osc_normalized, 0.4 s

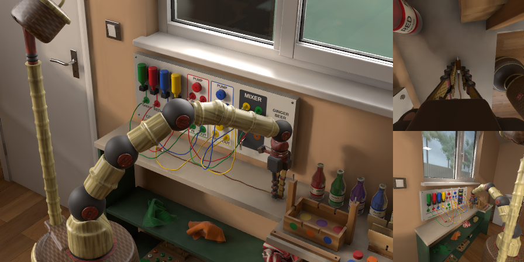R 741 -178 22, 1 -1 -100, -95 -31 0, 13. Base. Camera -512 -1530 1346, 47 73 -50, 84 -54 0

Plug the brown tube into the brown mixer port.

[0.029, -0.059, 0.469, -0.034, -0.017, 0.163, 0.83, 0.000, 0.000, 0.000]
